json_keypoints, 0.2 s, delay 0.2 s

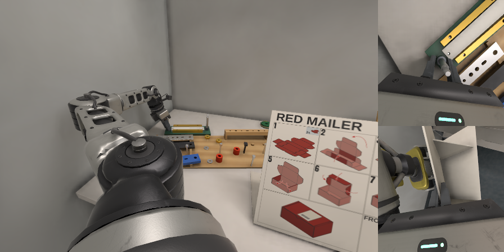R 242 -111 174, -46 35 -81, 87 0 -49, 3. L 141 753 38, 32 11 -94, 34 -94 0, 27. Base. Head 74 29. Camera 66 87 406, 25 84 -48, 96 -28 0
{"right": {"points": [297.3, -152.5, 271.8, 231.7, -110.9, 179.6, 251.4, -110.8, 168.4]}, "left": {"points": [102.8, 739.1, 150.6, 149.1, 730.8, 37.8, 133.5, 774.6, 37.7]}, "base": [0.0, 0.0, 0.000], "head": [1.284, 0.503]}

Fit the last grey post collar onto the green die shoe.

{"right": {"points": [298.0, -152.4, 272.7, 232.9, -110.8, 180.3, 250.2, -110.8, 170.3]}, "left": {"points": [103.7, 739.1, 164.4, 151.3, 726.1, 51.6, 132.7, 778.4, 51.3]}}
